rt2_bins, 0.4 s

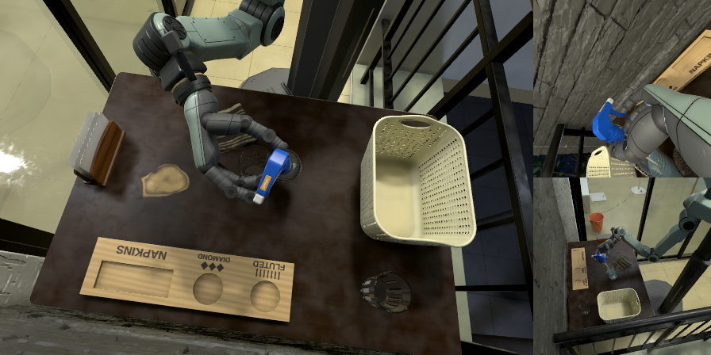R 405 452 970, -66 75 -9, 69 56 -46, 46, tips 19 20 148, 27 104 150, 5 65 150, -17 79 145. Base. Camera 519 597 1401, -22 -29 -93, -87 49 6

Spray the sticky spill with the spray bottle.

0 117 94 119 104 154 83 191 129 128 128 128 128 128 128 127 128 128 128 128 128 128 128
